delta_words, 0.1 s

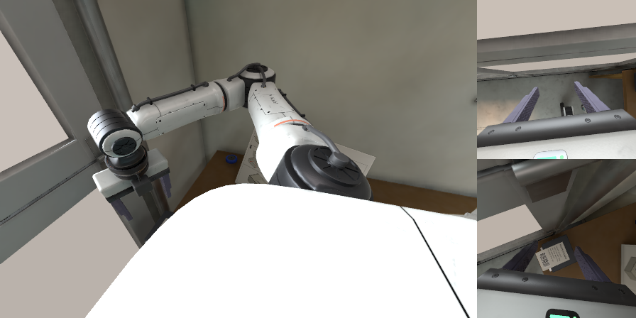R -241 398 327, -17 96 24, 74 -4 67, 95. L -404 254 -179, -23 97 6, 24 0 97, 92. Base. Head -76 37. Camera 590, 0 61 80, 100 0 0

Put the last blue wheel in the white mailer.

R right 20 down 28 away 40 tipaway 2 cw 9 tipleft 1 L right 0 tipaway 0 E500500
